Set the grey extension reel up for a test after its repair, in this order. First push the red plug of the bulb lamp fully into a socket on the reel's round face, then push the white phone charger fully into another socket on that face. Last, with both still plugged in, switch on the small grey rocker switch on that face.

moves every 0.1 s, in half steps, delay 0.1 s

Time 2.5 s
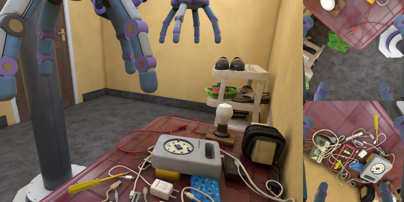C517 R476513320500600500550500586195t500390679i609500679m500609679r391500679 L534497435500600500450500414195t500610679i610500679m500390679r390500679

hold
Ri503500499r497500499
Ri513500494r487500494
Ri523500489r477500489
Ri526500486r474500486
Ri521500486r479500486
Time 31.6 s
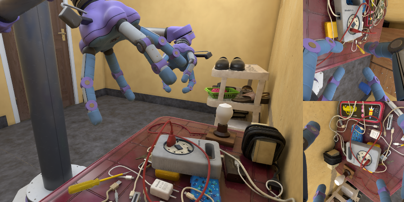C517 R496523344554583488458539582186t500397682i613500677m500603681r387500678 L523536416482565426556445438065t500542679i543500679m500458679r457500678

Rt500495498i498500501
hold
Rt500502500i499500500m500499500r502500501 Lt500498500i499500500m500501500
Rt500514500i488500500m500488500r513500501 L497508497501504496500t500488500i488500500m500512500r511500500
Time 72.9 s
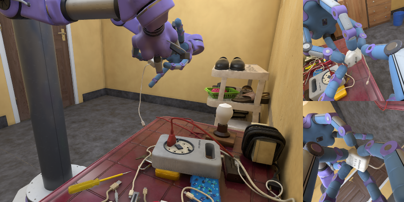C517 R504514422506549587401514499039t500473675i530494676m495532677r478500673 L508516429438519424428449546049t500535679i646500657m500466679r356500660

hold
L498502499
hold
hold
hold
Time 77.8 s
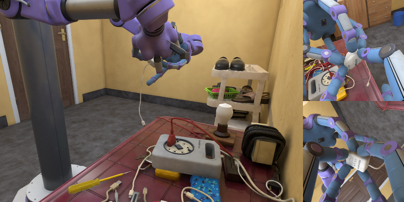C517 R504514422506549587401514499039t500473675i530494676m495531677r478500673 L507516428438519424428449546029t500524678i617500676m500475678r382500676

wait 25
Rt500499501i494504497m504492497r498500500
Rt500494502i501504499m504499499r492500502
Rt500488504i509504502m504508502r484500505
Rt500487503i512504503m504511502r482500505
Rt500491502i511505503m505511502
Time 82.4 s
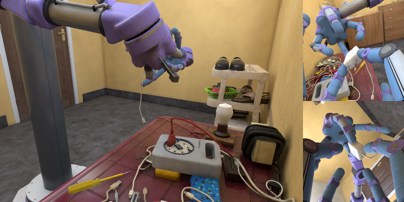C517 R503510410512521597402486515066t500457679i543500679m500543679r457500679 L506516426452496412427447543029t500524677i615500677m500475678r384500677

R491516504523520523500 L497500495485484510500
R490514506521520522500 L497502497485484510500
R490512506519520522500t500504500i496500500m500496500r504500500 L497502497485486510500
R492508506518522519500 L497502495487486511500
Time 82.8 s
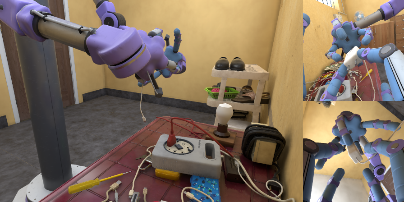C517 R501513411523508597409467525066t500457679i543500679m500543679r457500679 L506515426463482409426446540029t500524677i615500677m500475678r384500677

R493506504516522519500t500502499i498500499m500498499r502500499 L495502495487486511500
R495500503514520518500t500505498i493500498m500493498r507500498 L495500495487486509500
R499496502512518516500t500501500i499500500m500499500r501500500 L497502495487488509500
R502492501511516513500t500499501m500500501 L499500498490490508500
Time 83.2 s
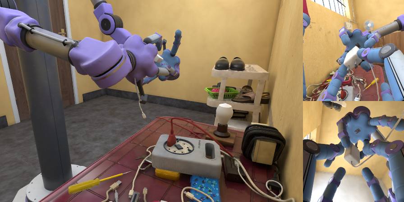C517 R501514411537502593419451533057t500462678i538500678m500539678r462500678 L506515425474471408426444538029t500524677i615500677m500475678r384500677

R504492501508514510500t500498501 L499500498492492506500
R504494501504508507500
L500500500498498501500
hold
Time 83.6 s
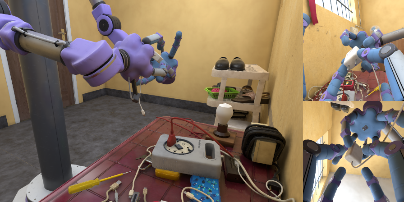C517 R502512411546500589427443538057t500461679i538500678m500539679r462500678 L506515424481465408427443537029t500524677i615500677m500475678r384500677

hold
hold
hold
hold
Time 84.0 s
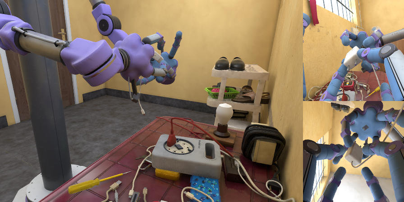C517 R502512411546500589427443537057t500461679i538500678m500539679r462500678 L506515424481464409427443537029t500524677i615500677m500475678r384500677

hold
hold
hold
hold
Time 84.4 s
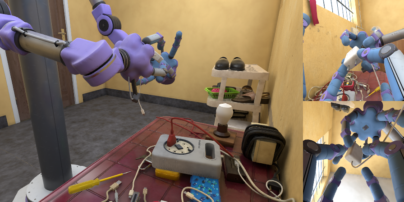C517 R502512411546500589427443537057t500461679i538500678m500539679r462500678 L506515424481464409427443537029t500524677i615500677m500475678r384500677

hold
R504500507501500498500t500502499i498500499m500498499r502500499
R509500515499500498500t500505498i494500498m500493498r507500498
R508500517t500501500i499500500m500498500r502500500
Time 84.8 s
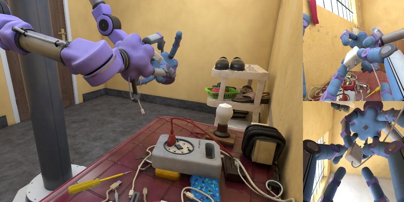C517 R502512412546500589427443537057t500462679i538500678m500538678r462500678 L506515424481464409427443537029t500524677i615500677m500475678r384500677

R505500512t500503499i495500498m500495498r505500498
Rt500500501i501500501m500501501r498500501
Rt500501500i498500500m500497500r503500500
Rt500504499i493500498m500492498r507500498
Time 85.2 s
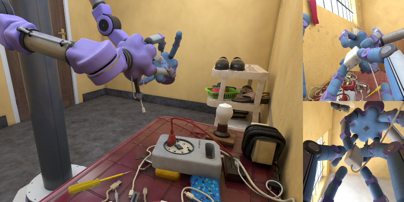C517 R503512414546500589426444538049t500465678i534500677m500534677r467500677 L506515424481464409427443537029t500524677i615500677m500475678r384500677

Rt500501500i499500500m500499500r501500500
Rt500498501i503500502m500504502r496500502
hold
hold
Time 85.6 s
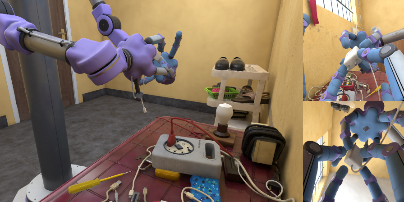C517 R503512414546500589426444538046t500466678i532500677m500532678r468500677 L506515424481464409427443537029t500524677i615500677m500475678r384500677

Rr498500500
Ri501500500
hold
hold
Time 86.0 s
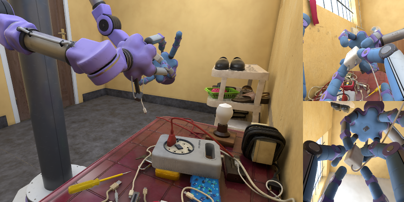C517 R503512414546500589426444538051t500464679i535500679m500535679r465500679 L506515424481464409427443537029t500524677i615500677m500475678r384500677

hold
Rt500501500i499500500m500498500r501500500
Rt500504500i495500500m500494500r504500500
hold
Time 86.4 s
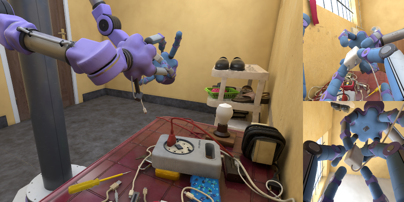C517 R503512414546500589426444538051t500464679i535500679m500535679r464500679 L506515424481464409427443537029t500524677i615500677m500475678r384500677

Rt500504500i495500500m500494500r505500500
Rt500504500i495500500m500494500r505500500 Lt500475484m500540471
Rt500504500i495500500m500494500r505500500
Rt500504500i495500500m500494499r505500500
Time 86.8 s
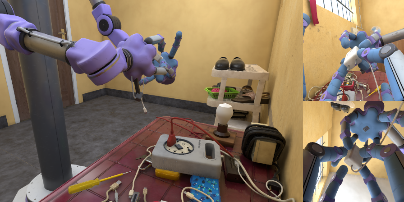C517 R503512414546500589426444538038t500470679i529500679m500528679r470500679 L506515424481464409427443537029t500524677i615500677m500475678r384500677

Rt500504500i495500500m500499499r505500500
Rt500504500i495500500r505500500
Rt500499500i494500500r505500500
Ri494500500r505500500
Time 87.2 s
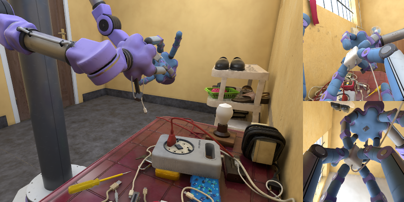C517 R503512414546500589426444538033t500474679i524500679m500527679r475500679 L506515424481464409427443537029t500524677i615500677m500475678r384500677

Ri494500500r505500500
Rt500505498i493500496m500493497r506500497
Rt500514493i481500488m500481490r518500489
Rt500521489i471500480m500470483r529500481
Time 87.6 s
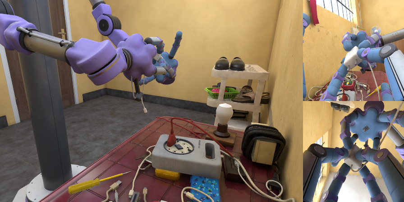C517 R503512414546500589426444538034t500473679i520500680m500526679r478500680 L506515424481464409427443537029t500524677i615500677m500475678r384500677

Rt500521488i469500479m500469481r531500480
Rr530500480
Rt500518491i473500483m500473485r526500484
Rt500514493i478500487m499478488r521500488
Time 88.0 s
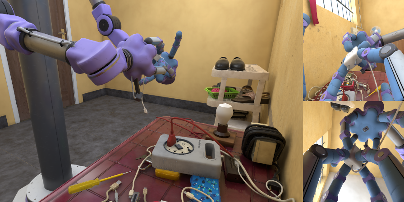C517 R503512415546500589427444538029t500475678i519500678m501524678r480500678 L506515424481464409427443537029t500524677i615500677m500475678r384500677

hold
Lt500481490m500530482
Lt500494498m500509496
Lt500501500m500499500
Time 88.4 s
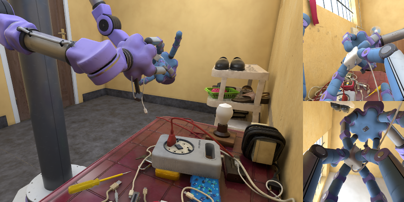C517 R503512414546500589426444538030t500475678i519500679m500525678r480500678 L506515424481464409427443537029t500524678i615500677m500475678r384500677

Lt500503499m500497500
Lt500505499i502500499m500495499r498500499
Lt500512500i515500492m500488500r484500491
Lt500510501i521500489m500490500r481500489
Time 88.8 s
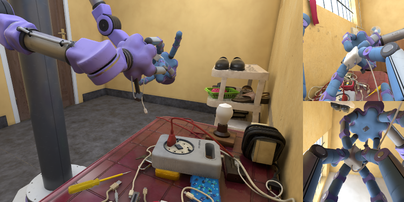C517 R503512414546500589426444538030t500475678i519500679m500525678r480500678 L506515424481464409427443537036t500528678i615500677m500472678r384500677

Lt500506501i517500490m500493501r481500488
Li515500489r485500489
Li510500491r489500491
Li509500493r492500494
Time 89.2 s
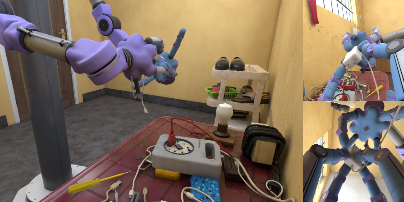C517 R503512414546500589426444538030t500475678i519500679m500525678r480500678 L506515424481464409427443537056t500538679i637500665m500462679r362500664

hold
hold
L502508515
L504516532
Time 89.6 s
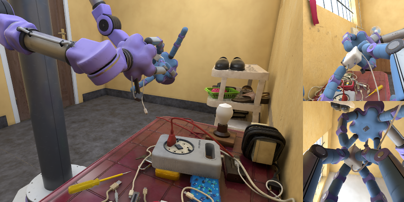C517 R503512414546500589426444538030t500475678i519500679m500525678r480500678 L506515424481464409427443537056t500538679i646500658m500462679r354500658

L505522543503500503500
R502502499498500501500 L506524541505500503500
R514514485486502507500 L500530537509500506500
R528528472471502515500 L498534532512500509500
